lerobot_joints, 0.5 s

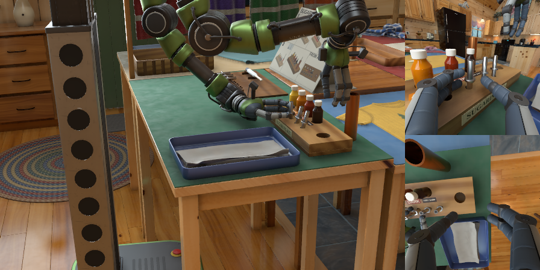R joints 13 20 83 41 -112 84, 570 -266 967, 0 0 -100, 11 -99 0, 53, tips 0 -35 145, 12 34 147, -12 34 146. L joints -20 4 45 115 -62 -48, 504 -64 860, 83 -56 0, -56 -83 -4, 31, tips 0 24 146, 12 -22 146, -12 -26 147. Torso joints 748. Base. Camera 73 -1561 1389, 10 93 -36, 99 -12 -3
{"right_j1.pos": 13.0, "right_j2.pos": 20.5, "right_j3.pos": 82.5, "right_j4.pos": 40.9, "right_j5.pos": -112.2, "right_j6.pos": 83.7, "right_grip.pos": 42, "right_thumb_x.pos": 0.0, "right_thumb_y.pos": -35.4, "right_thumb_z.pos": 145.1, "right_index_x.pos": 11.5, "right_index_y.pos": 34.5, "right_index_z.pos": 146.5, "right_middle_x.pos": -11.5, "right_middle_y.pos": 34.4, "right_middle_z.pos": 146.2, "left_j1.pos": -20.3, "left_j2.pos": 3.6, "left_j3.pos": 45.3, "left_j4.pos": 114.9, "left_j5.pos": -62.3, "left_j6.pos": -48.4, "left_grip.pos": 24, "left_thumb_x.pos": 0.0, "left_thumb_y.pos": 23.7, "left_thumb_z.pos": 145.6, "left_index_x.pos": 11.5, "left_index_y.pos": -22.0, "left_index_z.pos": 146.1, "left_middle_x.pos": -11.5, "left_middle_y.pos": -25.8, "left_middle_z.pos": 146.7, "t1.pos": 747.7, "forward.pos": 0.0, "left.pos": 0.0, "turn_left.pos": 0.0}

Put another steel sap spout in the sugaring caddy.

{"right_j1.pos": 13.0, "right_j2.pos": 20.4, "right_j3.pos": 82.5, "right_j4.pos": 40.9, "right_j5.pos": -112.2, "right_j6.pos": 83.7, "right_grip.pos": 42, "right_thumb_x.pos": 0.0, "right_thumb_y.pos": -35.4, "right_thumb_z.pos": 145.1, "right_index_x.pos": 11.5, "right_index_y.pos": 34.8, "right_index_z.pos": 146.6, "right_middle_x.pos": -11.5, "right_middle_y.pos": 34.7, "right_middle_z.pos": 146.3, "left_j1.pos": -11.5, "left_j2.pos": -14.4, "left_j3.pos": 77.4, "left_j4.pos": 99.5, "left_j5.pos": -59.5, "left_j6.pos": -23.5, "left_grip.pos": 19, "left_thumb_x.pos": 0.0, "left_thumb_y.pos": 18.7, "left_thumb_z.pos": 144.5, "left_index_x.pos": 11.5, "left_index_y.pos": -19.6, "left_index_z.pos": 146.1, "left_middle_x.pos": -11.5, "left_middle_y.pos": -21.6, "left_middle_z.pos": 145.8, "t1.pos": 747.8, "forward.pos": 0.1, "left.pos": 0.0, "turn_left.pos": 0.0}
